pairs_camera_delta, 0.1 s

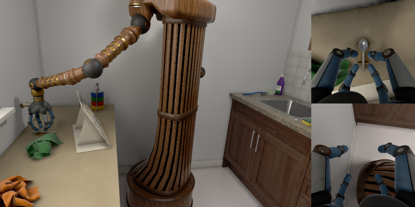R 220 198 2084, 50 77 39, -35 60 -72, 126, tips 0 -73 179, 73 0 179, 0 73 179, -73 0 179. L -731 152 1403, -2 95 30, -75 -21 63, 45, tips 0 32 179, 35 0 179, 0 -33 180, -34 0 179. Base. Camera 1447, 5 -95 -30

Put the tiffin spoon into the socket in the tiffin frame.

R: position x=+0 y=+0 z=+0 grip=-1 index index_x=+0 index_y=+0 index_z=+0 middle middle_x=+0 middle_y=+0 middle_z=+0 ring ring_x=+0 ring_y=+0 ring_z=+0 | L: position x=-1 y=+11 z=+3 rotation rx=-0.1 ry=-0.1 rz=+0.1 grip=-7 thumb thumb_x=+0 thumb_y=-3 thumb_z=+0 index index_x=-3 index_y=+0 index_z=+0 middle middle_x=+0 middle_y=+4 middle_z=-1 ring ring_x=+5 ring_y=+0 ring_z=+0 | base forward=+0 left=+0 turn_left=+0.0
